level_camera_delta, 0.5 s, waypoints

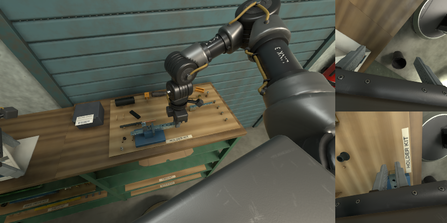R 42 517 366, 1 100 1, 27 1 -96, 18. L -460 405 160, 0 100 0, 64 0 -77, 110. Base. Head -27 50. Camera 596, 0 76 64, 100 0 0

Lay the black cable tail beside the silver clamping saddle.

R500482500499501499499 B500500500
